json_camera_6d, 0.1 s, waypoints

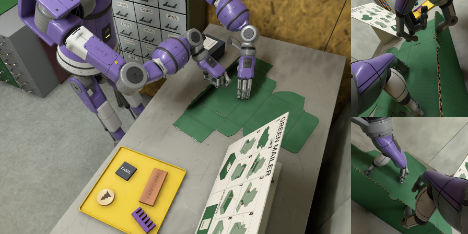R 168 -133 1201, 10 66 74, 80 39 -45, 26, tips 16 20 105, 16 78 107, 6 44 74, -10 40 66. L 281 -128 1253, 6 66 75, 16 -74 65, 96, tips 16 13 123, 21 -106 124, 4 -105 125, -13 -107 122. Base. Camera 914, -5 -63 -77
{"right": {"position": [0.168, -0.133, 1.201], "rotation": [0.587, -0.642, 0.494, 0.803, 0.387, -0.453], "gripper": 0.026, "thumb": [0.016, 0.020, 0.105], "index": [0.016, 0.078, 0.107], "middle": [0.006, 0.044, 0.074], "ring": [-0.010, 0.040, 0.066]}, "left": {"position": [0.281, -0.128, 1.253], "rotation": [-0.984, -0.083, 0.155, 0.165, -0.744, 0.647], "gripper": 0.096, "thumb": [0.016, 0.013, 0.123], "index": [0.021, -0.106, 0.124], "middle": [0.004, -0.105, 0.125], "ring": [-0.013, -0.107, 0.122]}, "base": [0.000, 0.000, 0.000]}

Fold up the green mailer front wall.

{"right": {"position": [0.196, -0.101, 1.201], "rotation": [0.579, -0.647, 0.497, 0.810, 0.384, -0.443], "gripper": 0.029, "thumb": [0.016, 0.017, 0.105], "index": [0.016, 0.078, 0.107], "middle": [0.006, 0.044, 0.074], "ring": [-0.010, 0.040, 0.067]}, "left": {"position": [0.276, -0.121, 1.273], "rotation": [-0.983, -0.106, 0.148, 0.176, -0.765, 0.619], "gripper": 0.089, "thumb": [0.018, 0.000, 0.126], "index": [0.021, -0.106, 0.124], "middle": [0.008, -0.089, 0.128], "ring": [-0.013, -0.107, 0.122]}, "base": [0.000, 0.000, 0.000]}
